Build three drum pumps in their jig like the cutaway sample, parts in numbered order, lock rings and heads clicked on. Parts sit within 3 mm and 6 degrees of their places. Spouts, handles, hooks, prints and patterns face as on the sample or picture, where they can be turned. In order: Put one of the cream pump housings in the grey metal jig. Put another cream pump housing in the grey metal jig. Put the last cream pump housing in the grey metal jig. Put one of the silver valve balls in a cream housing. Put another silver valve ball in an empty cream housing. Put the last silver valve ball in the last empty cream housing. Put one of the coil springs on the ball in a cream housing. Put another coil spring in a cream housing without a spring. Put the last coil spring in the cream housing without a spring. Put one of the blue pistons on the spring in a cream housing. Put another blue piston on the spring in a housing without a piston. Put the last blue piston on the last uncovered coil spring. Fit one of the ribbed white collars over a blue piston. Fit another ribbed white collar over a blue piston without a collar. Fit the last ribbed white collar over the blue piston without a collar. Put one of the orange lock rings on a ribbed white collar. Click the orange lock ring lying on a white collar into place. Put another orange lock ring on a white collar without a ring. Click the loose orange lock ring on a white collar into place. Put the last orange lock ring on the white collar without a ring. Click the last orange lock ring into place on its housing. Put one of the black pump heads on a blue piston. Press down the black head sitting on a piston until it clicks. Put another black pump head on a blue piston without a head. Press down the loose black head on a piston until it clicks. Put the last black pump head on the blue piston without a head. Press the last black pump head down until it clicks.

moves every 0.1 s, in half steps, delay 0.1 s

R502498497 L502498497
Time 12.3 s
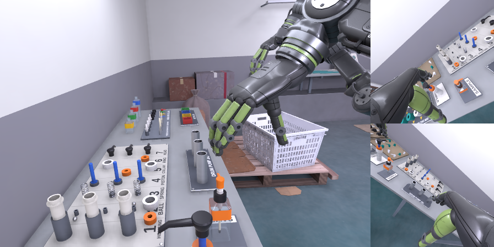C519 R572522442499600500400499492096t515488623i521606624m504606625r487607622l472604602e651506486 L525539336500600500600500508096t515512623i521394624m504394625r487393622l472396602e586521277

B502498499
B506492496
B512483493
L498500506 B519475489
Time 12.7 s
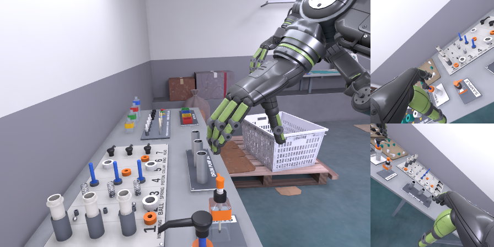C519 R571521445499600501400499493096t515488623i521606624m504606625r487607622l472604602e650506489 L522538339500600500600500507096t515512623i521394624m504394625r487393622l472396602e582521281

B524468486
R494502508 B529461482
B533455480
B536452478
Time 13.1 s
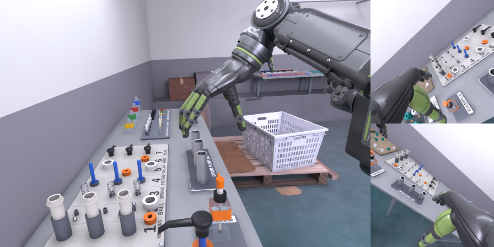C519 R561522466499600500400499498096t515488623i521606624m504606625r487607622l472604602e643506505 L507539364500600500600500501096t515512623i521394624m504394625r487393622l472396602e565521301

L500498500 B538448477
B538447476
B539446476
B539447477
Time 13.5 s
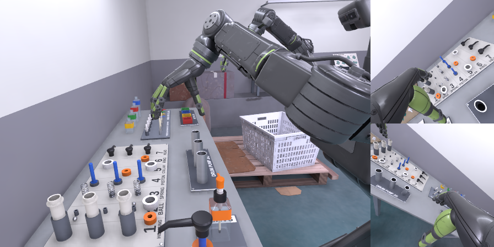C519 R550522496500600500400500505096t515488623i521606624m504606625r487607622l472604602e635506528 L489539397500600500600500494096t515512623i521394624m504394625r487393622l472396602e542520330

B537449478
B535452479
B532456480
B528463483
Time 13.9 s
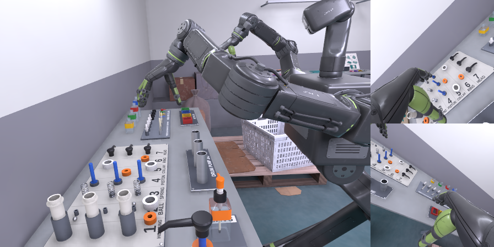C519 R542522524500600500401500512096t515488623i521606624m504606625r487607622l472604602e629506550 L475539429500600500599500488096t515512623i521394624m504394625r487393622l472396602e524520358

B523469486
B518476489
B512484493
B505493497
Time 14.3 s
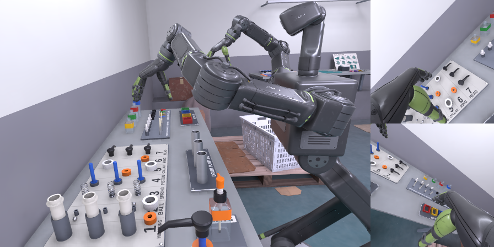C519 R539522538500600500401500515096t515488623i521606624m504606625r487607622l472604602e627506561 L468539446500600500599500484096t515512623i521394624m504394625r487393622l472396602e515520373

hold
hold
hold
hold
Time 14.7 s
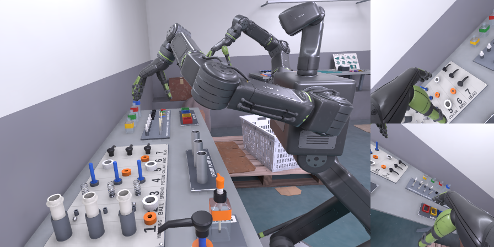C519 R540521537499600501401499515096t515488623i521606624m504606625r487607622l472604602e627506561 L469538445500600500599500484096t515512623i521394624m504394625r487393622l472396602e514520373

hold
hold
hold
hold
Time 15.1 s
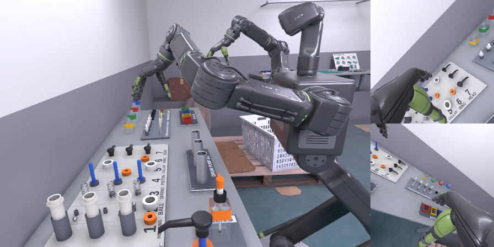C519 R539522538500600500401500515096t515488623i521606624m504606625r487607622l472604602e626506562 L468539446500600500599500484096t515512623i521394624m504394625r487393622l472396602e514520374

L502498497
R501498498 Li499500500m500510500r500504501
Li497500500m500534493r500524499l501512505
Li495500500m501555471r501558481l505543504
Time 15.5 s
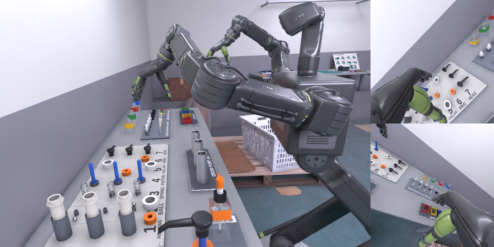C519 R539522538500600500401500515096t515488623i521606624m504606625r487607622l472604602e626506562 L468539446500600500599500484096t515512623i520394624m504407625r487400622l472398603e514521374

Li495500500m502550457r502560455l507563481
Lm502528461r502539451l505551456
Lm501509479r502512466l503524457
Lm501503492r501501488
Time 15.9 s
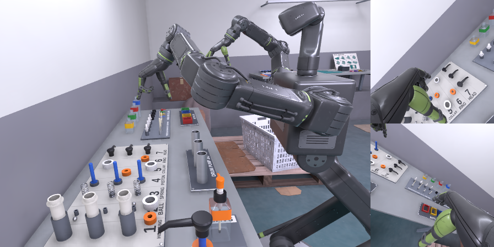C519 R539522538500600500401500515096t515488623i521606624m504606625r487607622l472604602e626506562 L468539446500600500599500484072t515512623i515395624m506456580r489460573l478463569e514521374

Lm500500494l500499491
Lr500500498
Lr500500498l500499497
Lr500500496
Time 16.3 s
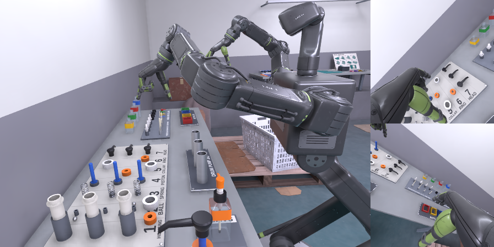C519 R539522538500600500401500515096t515488623i521606624m504606625r487607622l472604602e626506562 L468539446500600500599500484072t515512623i515395624m506456574r490460569l478462560e514521374

L504498498r500500498
L507500497502500497500r500500498
L508504498506500494500e503496492
L513506499510498492500e506492484
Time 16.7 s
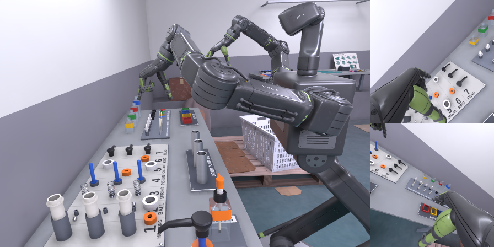C519 R539522538500600500401500515096t515488623i521606624m504606625r487607622l472604602e626506562 L469540446502600502599498484072t515512623i515395624m506456574r490460567l478461559e514520373

L518508498513498487500e506490484
L523510498517498482500e507492478
L527512499519496479500e510492475
L530512498521492476500e512490472
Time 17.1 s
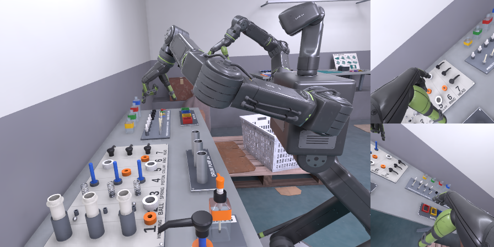C519 R539522538500600500401500515096t515488623i521606624m504606625r487607622l472604602e626506562 L474542447515598513598487486072t515512623i515395624m506456574r490460567l478461559e516519368

L536512497524490471500e512492467
L540508498530488467500e516490462
L544504498533484462500e520488460
L545500497533480457500e521490458
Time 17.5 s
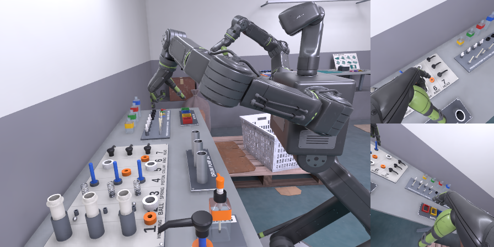C519 R539522538500600500401500515096t515488623i521606624m504606625r487607622l472604602e626506562 L483544448536586535593466490072t515512623i515395624m506456574r490460567l478461559e520516360

L544492496536476454500e522492457
L544484496539470449500e527490453
L538476494541466443500e530492452
L532468492541464439500e530498452
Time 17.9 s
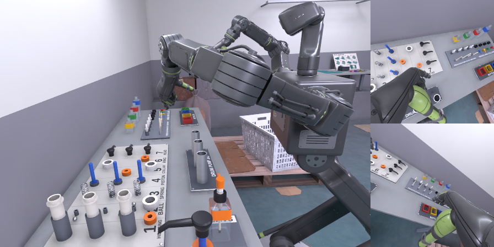C519 R539522538500600500401500515096t515488623i521606624m504606625r487607622l472604602e626506562 L493540449552554566575434495072t515512623i515395624m506456574r490460567l478461559e525514350

L522460488542460437500e532500452
L513454485546456432500e535500451
L500450478545456429500e537502452
L487446472543454428500e536506454
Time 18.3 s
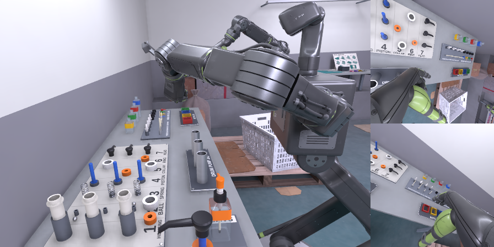C519 R539522538500600500401499515096t515488623i521606624m504606625r487607622l472604602e626506562 L495529447541503591537408487072t515512623i515395624m506456574r490460567l478461559e533514340

L476448464545454426500e537510455
L467454456546454425500e538512458
L456460447546456425500e537514460
L452468439543458425500e535514463
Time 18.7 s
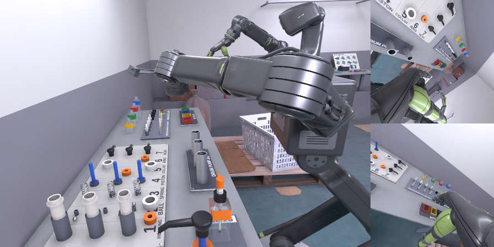C519 R539522538500600500401499515096t515488623i521606624m504606625r487607622l472604602e626506562 L486517438496461592491409460072t515512623i515395624m506456574r490460567l478461559e541517330

L448480434543460425500e535516466
L451492433542462430500e533518469
L452502432541466431500e532520471
L456510432539470435500e529520474
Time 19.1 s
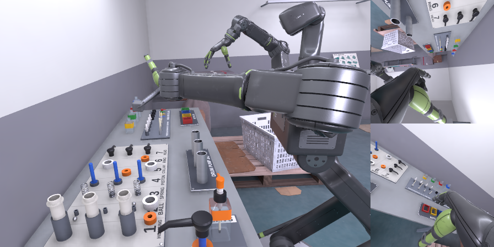C519 R539522538500600500401499515096t515488623i521606624m504606625r487607622l472604602e626506562 L473514423446451569464439429072t515512623i515395624m506456574r490460567l478461559e548520323

L463518437536472440500e526518479
L469522443533476447500e525516481
L474524449530480455500e520516485
L480526455526482457500e519516486
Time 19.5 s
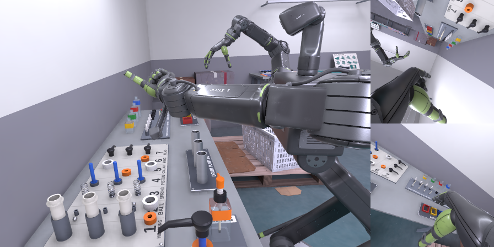C519 R539522538499600500401499515096t515488623i521606624m504606625r487607622l472604602e626506562 L464520409418466546461476411072t515512623i515395624m506456574r490460567l478461559e553524319

L486522464521486466500e514512490
L490518472518490473500e514510490
L493514481513494480500
L495510489508496488500
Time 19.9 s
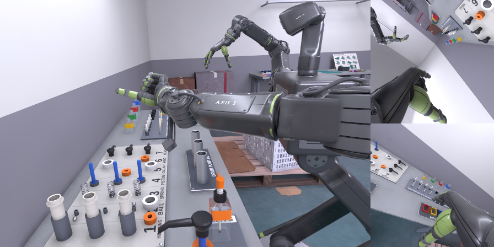C519 R539522538500600501401499515096t515488623i521606624m504606625r487607622l472604602e626506562 L461525402408480535465497406072t515512623i515395624m506456574r490460567l478461559e556526317

hold
L500500500
hold
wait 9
L493498496502496497500
